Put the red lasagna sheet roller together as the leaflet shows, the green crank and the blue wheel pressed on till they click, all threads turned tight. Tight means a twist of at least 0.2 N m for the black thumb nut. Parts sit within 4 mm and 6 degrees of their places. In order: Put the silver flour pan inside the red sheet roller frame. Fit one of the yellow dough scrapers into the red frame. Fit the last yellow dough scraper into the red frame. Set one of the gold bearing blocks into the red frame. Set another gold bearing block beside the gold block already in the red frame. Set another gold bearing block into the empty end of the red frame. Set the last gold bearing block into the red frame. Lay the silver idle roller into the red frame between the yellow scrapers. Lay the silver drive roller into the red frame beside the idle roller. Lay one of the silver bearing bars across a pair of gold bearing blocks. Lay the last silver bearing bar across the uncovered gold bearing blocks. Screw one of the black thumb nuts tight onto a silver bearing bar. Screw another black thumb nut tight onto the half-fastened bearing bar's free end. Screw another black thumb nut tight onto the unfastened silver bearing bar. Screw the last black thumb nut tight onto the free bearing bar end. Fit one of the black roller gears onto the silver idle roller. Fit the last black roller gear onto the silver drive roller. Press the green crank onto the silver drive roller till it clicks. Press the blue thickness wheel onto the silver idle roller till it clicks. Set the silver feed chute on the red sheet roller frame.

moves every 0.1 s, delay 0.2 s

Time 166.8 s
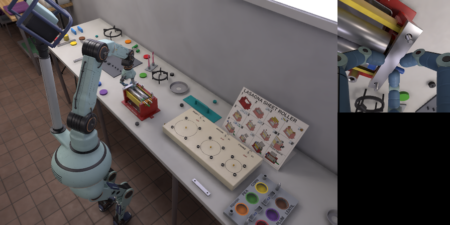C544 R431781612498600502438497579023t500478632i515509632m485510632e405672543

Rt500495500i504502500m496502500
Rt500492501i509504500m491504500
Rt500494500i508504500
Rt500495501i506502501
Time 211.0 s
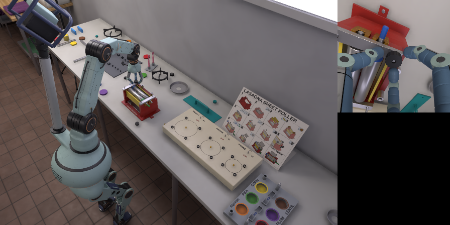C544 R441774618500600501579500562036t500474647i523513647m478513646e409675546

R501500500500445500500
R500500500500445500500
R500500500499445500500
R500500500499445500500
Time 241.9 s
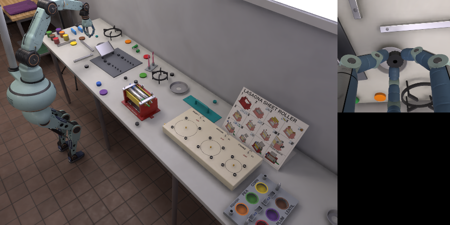C544 R328775784500600501489499599022t500483646i518511646m484510646e286685712

R517492449499481500500
R516493449499482500500
R516493449499482500500m506494497
R517493449499481500500
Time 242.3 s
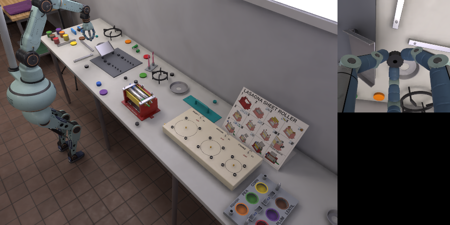C544 R335771761500600501461499592022t500483646i518511646m484510646e285675698

R517493450499481500500
R517493449499481500500
R517492450499482500500
R517492449499482500500i494496497m508496496
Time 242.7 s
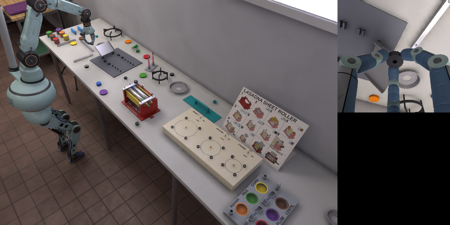C544 R342769739500600501437499578022t500483646i518511646m483509646e283668686

R517493449499481500500
R517493449499481500500
R517493449499481500500
R517493449499481500500
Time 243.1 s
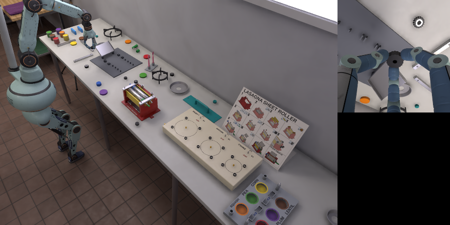C544 R349765716500600501418499557022t500483646i518510646m484510646e281665678

R516494450499482500500
R515494454499483500500
R513494462499486500500
R509496473499490499500
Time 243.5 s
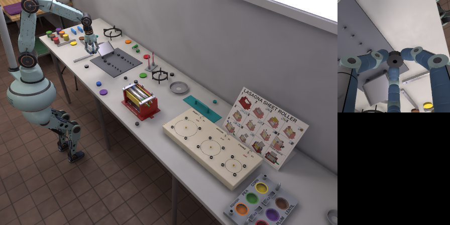C544 R356762694500600501405499532022t500483646i518510646m484510646e280663672

R505498486499494499500
hold
R500500500
hold
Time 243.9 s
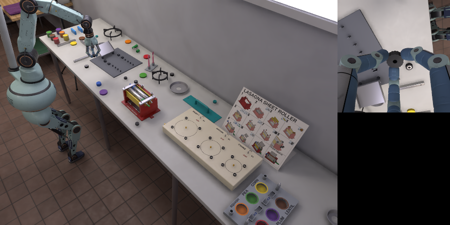C544 R360760681500600501401500517022t500483646i518510646m484510646e281663670

R500500500
Ri492496497m506495497 B500499500
B500496500
B499492500
B499488500
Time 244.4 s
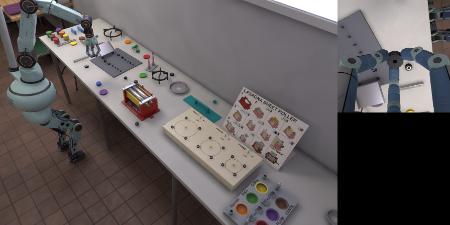C544 R360760681500600500401500516022t500483646i518510646m484510646e281663670

B499485500
B499482500
B498480500
B498477499
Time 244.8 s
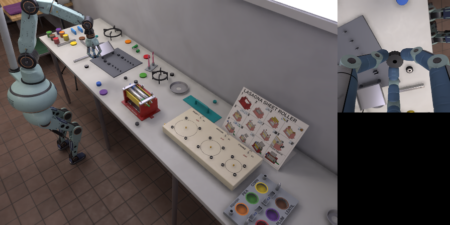C544 R363760677500600500401500516022t500483646i518510646m484509646e284663666

B498474499
B498472500
B498470500
B498468500
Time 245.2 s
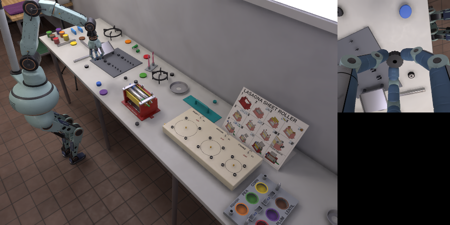C544 R369760670500600500401500517022t500483646i518510646m484509646e290663658

B497466499
B497464499
B497463500
B497462500
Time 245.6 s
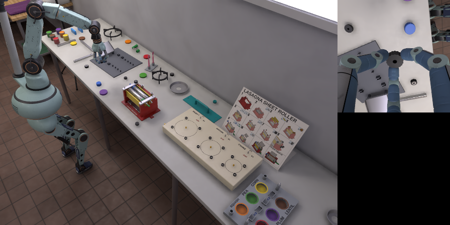C544 R379760659500600500401500517022t500483646i518510646m484509646e300663648

B497462499
B497461499
B497462500
B497462500
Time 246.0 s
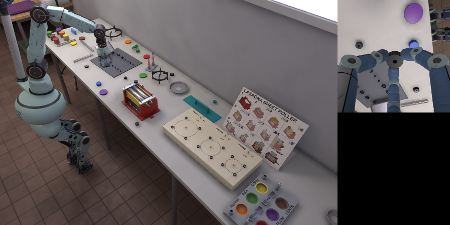C544 R389760646500600500401500517022t500483646i518510646m484509646e310663635

B497462500
B497463499
B497464499
B498465500
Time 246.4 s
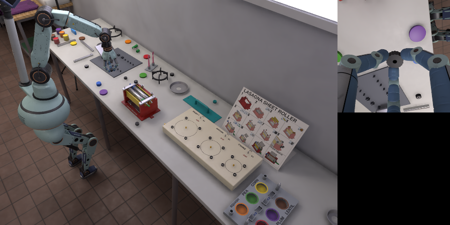C544 R400760633500600500401500517022t500483646i518510646m484509646e321663622

B498466500
B498467500
B497470499
B497473499
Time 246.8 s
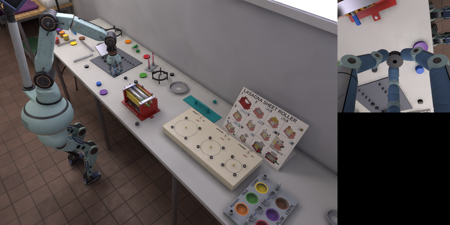C544 R410760621500600500401500517022t500483646i518510646m484509646e331663610

B498476500
B499477500
B499480500
B499483500
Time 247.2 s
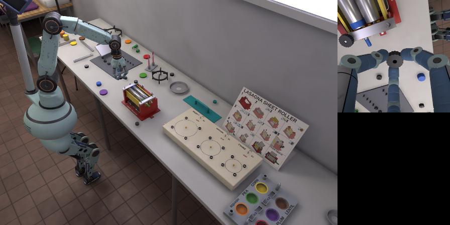C544 R418760611500600500401500517022t500483646i518510646m484509646e339663600

B499486500
B499490500
B499493500
hold
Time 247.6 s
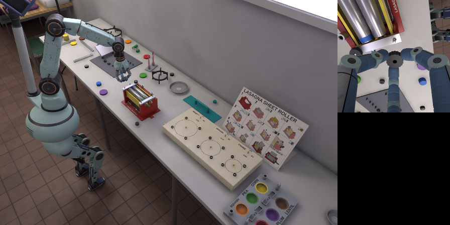C544 R423760605500600500401500517022t500483646i518510646m484509646e344663594

hold
hold
hold
hold
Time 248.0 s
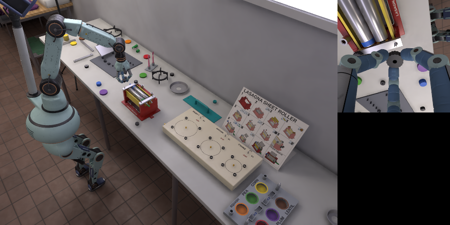C544 R424761603500600500401500517022t500483646i518510646m484509646e345663593

R500510499
R499520499
R499521500500499500500
R499516500
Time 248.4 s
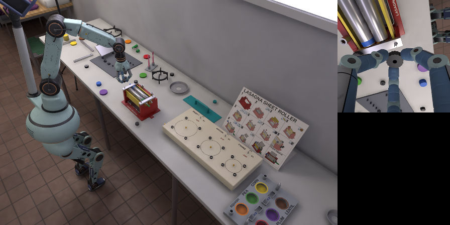C544 R424762603500600500402500517022t500483646i518510646m484509646e346664593

R499510500
R500506500
R500505500
R500506500
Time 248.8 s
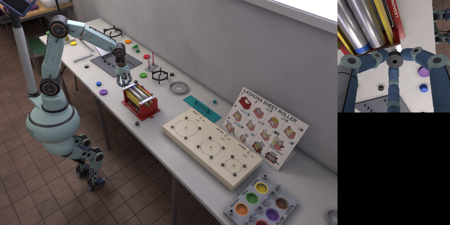C544 R424769603500600500401500516022t500483646i518510646m484509646e349665593

R500507500
R500507500
R500505500
R500504500
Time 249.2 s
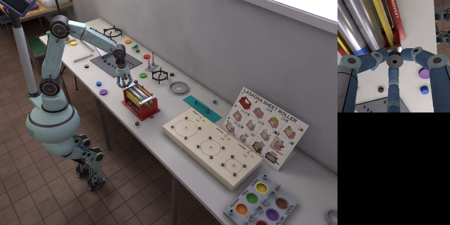C544 R424772603500600500401500516022t500483646i518510646m484509646e350665594

hold
hold
hold
R500500499500523500500
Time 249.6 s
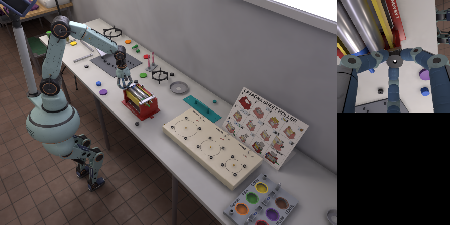C544 R424774603500600500401500516022t500483646i518510646m483509646e351666594

R499500499500546500500
R499500499500554500500
R499500499501554500500
R499500499501554500500
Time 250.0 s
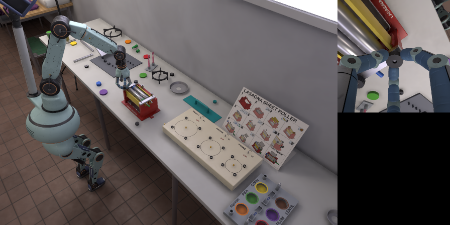C544 R424774603500600500418500557022t500483646i518510646m483509646e351665594

R499500499500555500500
R499500500500554500500
R498500500500554500500
R498500500500554500500
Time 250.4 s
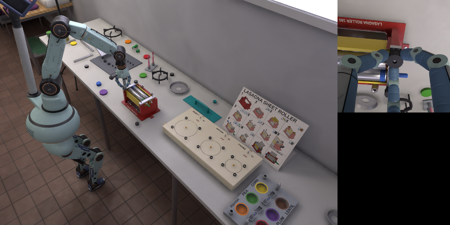C544 R424774603500600500485500599022t500483646i517510646m483510646e350665594

R499500501500554500500
R499500501500554500500
R499500501501554500500i494496497m508496497
R499500501501555500500
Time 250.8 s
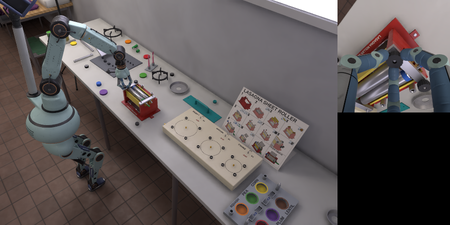C544 R423774603500600500562500579022t500483646i517510646m483510646e350665594

R499500501500555500500
R499500502500555500500
R500500502500554499500
R500500501501554499500
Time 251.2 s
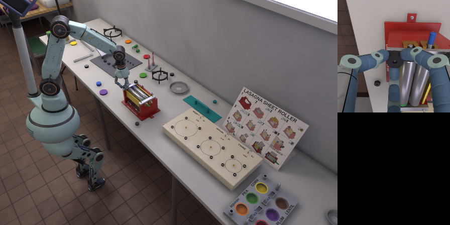C544 R423774603500600500600500508022t500483646i518510646m483510647e350665594

R500500501501555500500
R501500501501554500500
R501500501500554500500m507494496
R501500501500554500500
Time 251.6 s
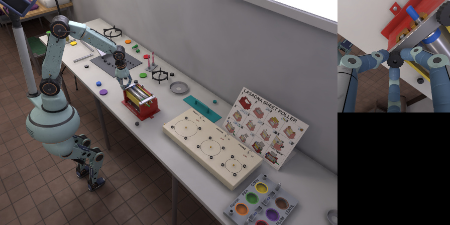C544 R423774604500600500574500432022t500483646i518510646m484511647e350665594

R502500501500555499500
R502499500500554499500
R501499500500554500500i492497497
R501500500501554500500
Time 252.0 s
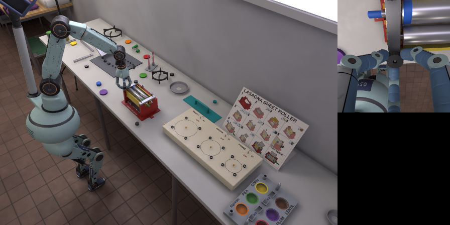C544 R423774604500600500501500400022t500483646i518510646m484510646e350665594

R501500500500554499500
R501499499500554499500
R501500499500551500500
R501500499500532500500
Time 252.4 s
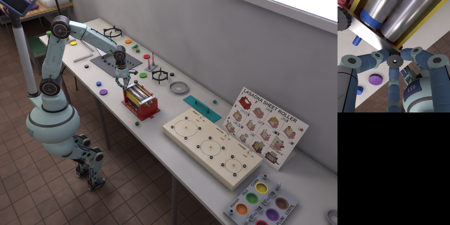C544 R424774604500600500428500431022t500483646i518510646m484510646e350665594

hold
hold
R500500500500500500500
hold
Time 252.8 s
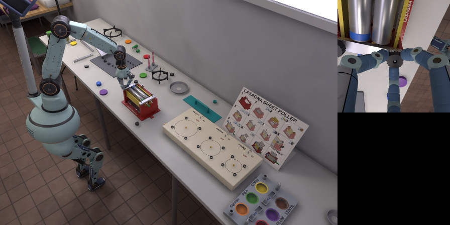C544 R424774604500600500407500464022t500483646i518510646m484510646e351666594

Rt500504498i494498498m505495498
Rt500501499i498499499m502498499
Rt500499500i501501500m499501500
Rt500497500i503502500m497502500
Rt500495500i504503500m496503500
Rt500493500i505503500m495503500
Ri502501500m497501500
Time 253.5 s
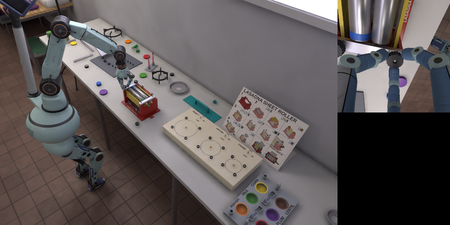C544 R424774604500600500407500463026t500481647i519511646m482511647e351666594

hold
R500499500500496500500
R499499499500477500500
R499498499500457500500
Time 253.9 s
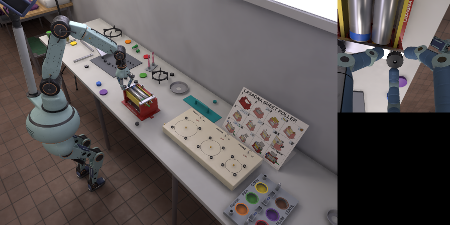C544 R424774604500600500407500463036t500474647i523514646m478513647e351666594

R499499499500448500500
R500500500500447500500
R500500500499446500500
R500500500499445500500
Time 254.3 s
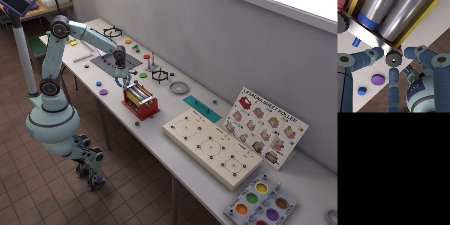C544 R424773603501600500439501421036t500474647i522513646m478513647e350665594

R500500500500445501500
R500500500500447501500
R500500500500446500500
R500500500500446500500
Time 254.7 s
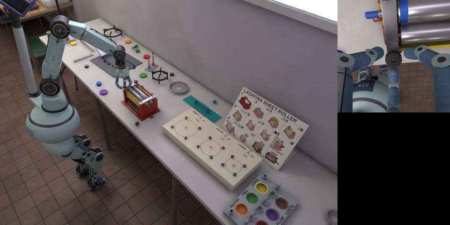C544 R424773603500600500517500401036t500474647i522513646m478513647e350665594

R500500500500446500500
R500500500500445500500
R500500500499445500500
R500500500499446500500
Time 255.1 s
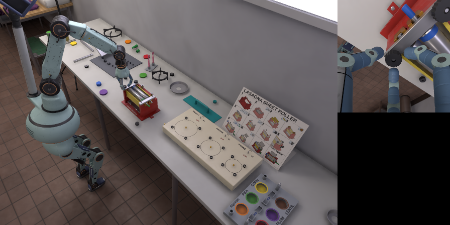C544 R424773603501600500583500445036t500474647i522513646m478513647e350665594

R500500500500446501500
R500500500500445501500
R500500500500446500500
R500500500500446500500
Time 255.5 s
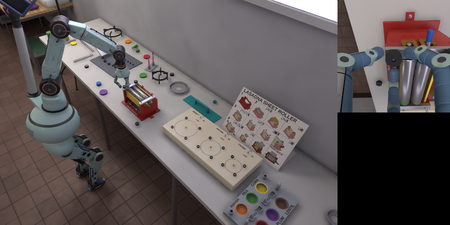C544 R424773603500600500597499524036t500474647i522513646m478513647e350665594

R500500500499446500500
R500500500499446500500
R500500500500445500500
R500500500500446500500
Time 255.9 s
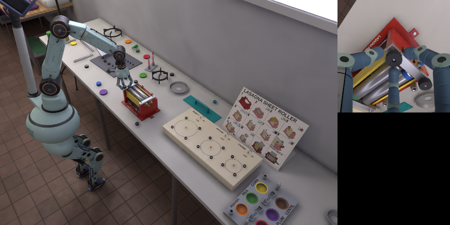C544 R424773603500600500549499587036t500474647i522513646m478513647e350665594

R500500500499446500500
R500500500499446500500
R500500500500446500500
R500500500500450500500
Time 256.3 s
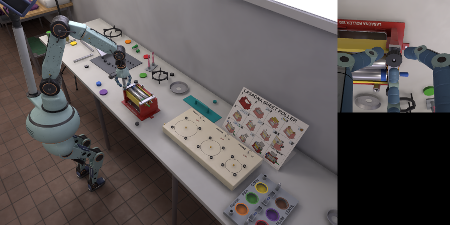C544 R424773603500600500469500595036t500474647i522513646m478513647e350665594

R500500500500469500500
R500500500500489500500
hold
hold
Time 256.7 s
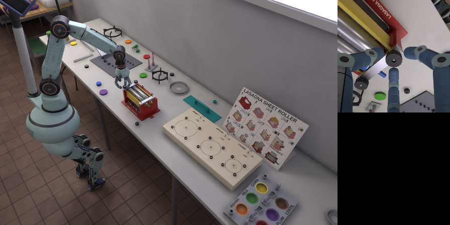C544 R424773603501600500417500555036t500474647i522513646m478513647e350665594

Rt500505500i497498500m504498500
hold
Rt500505500i497498500m504497500
Rt500505500i497498500m504497500
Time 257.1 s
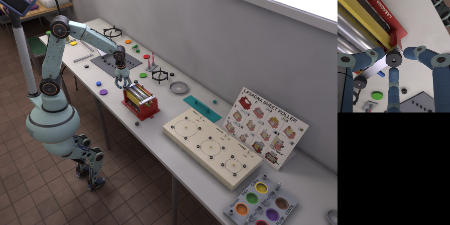C544 R424773603501600500416500554032t500477647i521513646m479512647e350665594

Rt500505500i497498500m504497500
Rt500500499i497498501m501500500
Rt500499499i497498500
Rt500505498i497498498m505497497
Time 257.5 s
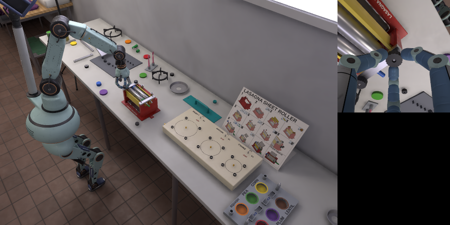C544 R424773603501600500416500554024t500481647i518511647m482510647e350665594

Rt500510497i493496496m511494495
Rt500510497i492495496m512493495
R500500500500504500500i492495496
R499500501500523500500
R499500501500543500500m510493495
R499500501500552500500i491496496
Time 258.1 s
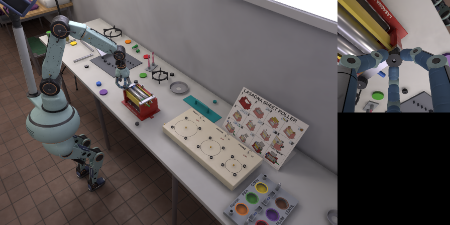C544 R424773603501600500417500556022t500482647i517510646m484510647e350665594

R500500501500554500500t500510496i489496495m510492495
R500500501501555500500t500511495i488495494m511491493
R500500501501555500500t500512495i486495494m512490493
R500500501501554500500i487495494
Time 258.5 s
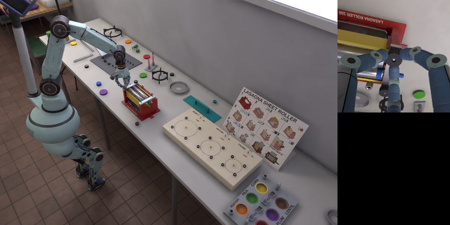C544 R424773603501600500474500596022t500482647i518509646m485510647e350665594

R501500501500555500500
R501500501500554500500
R501500501501554500500
R501500500501554499500
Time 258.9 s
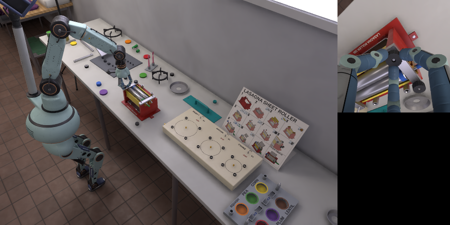C544 R424773603500600500553500585021t500482647i517509646m484509646e350665594

R501500500500555499500
R501500500500554500500
R501500500501554500500
R501500500501555499500
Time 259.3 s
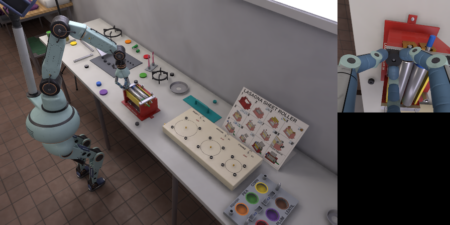C544 R424774603501600500598500518021t500481647i517509646m484509646e350665594

R501500500500555499500
R501500500500555499500
R501500499500554499500
R501500499501555499500
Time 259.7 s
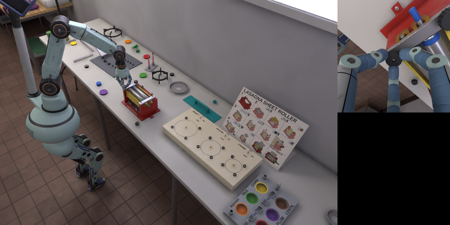C544 R423774603500600500580500440021t500481647i517509646m484509646e350665594

R500500499501554500500i487496494m511490493
R500500499500554500500
R500501499500554500500
R500500499500555499500
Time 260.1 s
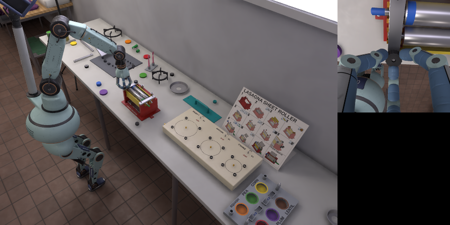C544 R423774603500600501511501401021t500481647i517509646m484509646e350665594

R500500499500554500500
R499501500500554500500
R499500500500551500500
R499500500500532500500t500512494i489494494
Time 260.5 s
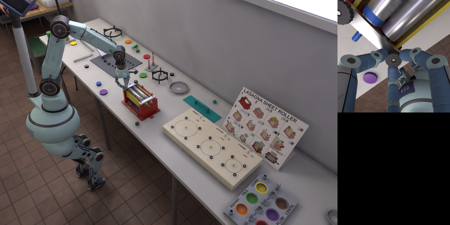C544 R424774603500600501435501424021t500482647i516510646m483508647e350665594

hold
hold
hold
Rt500506497i494497497m506495497
